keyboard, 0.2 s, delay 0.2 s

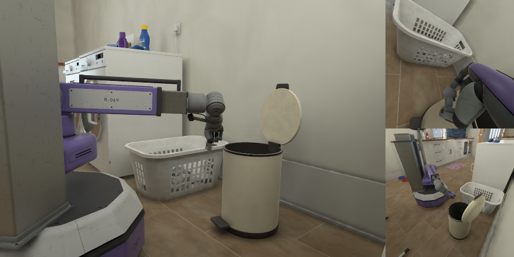R 69 236 1041, 0 100 6, 5 -6 100, 2, tips 17 34 103, 18 68 105, 7 34 78, -8 30 70, -17 31 62. Camera 582, 0 14 99, 100 -1 0

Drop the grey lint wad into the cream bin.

> d44 r6 w9 k1 e2 x2
